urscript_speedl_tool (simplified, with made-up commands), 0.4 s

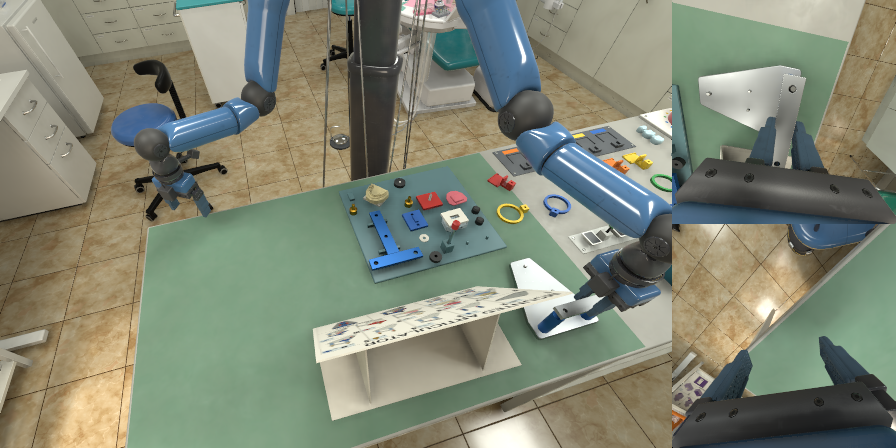R -448 695 620, 0 100 0, 96 0 -29, 94. L 491 645 288, 0 100 0, 27 0 -96, 25. Base. Camera 761, -3 79 62, 100 4 0

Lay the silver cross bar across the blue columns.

right: speedl(in_tool([0.000, 0.000, 0.000, 0.00, 0.00, 0.00]), a=5)
right: rq_move(0)
left: speedl(in_tool([0.004, 0.008, 0.000, 0.00, 0.00, 0.00]), a=5)
left: rq_move(202)
set_base([0.000, 0.000, 0.000])
